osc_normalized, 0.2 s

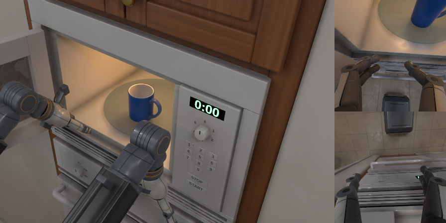R 563 -170 1221, 0 0 -100, 0 100 0, 126, tips 0 -75 146, 12 74 147, -12 74 147. L 648 162 1280, 65 2 -76, 2 -100 -1, 55, tips 0 41 146, 12 -31 147, -12 -31 147. Camera 96 -512 1980, 67 43 -61, 57 -82 5

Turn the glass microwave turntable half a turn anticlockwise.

[0.000, 0.000, 0.000, 0.000, 0.000, 0.000, -1.00, 0.000, 0.000, 0.000, 0.000, 0.000, 0.000, 0.000, 0.000, 0.000, 0.246, 0.016, 0.097, 0.006, -0.106, 0.013, 0.25, 0.000, -0.004, 0.000, 0.000, 0.014, 0.000, 0.000, 0.014, 0.000]
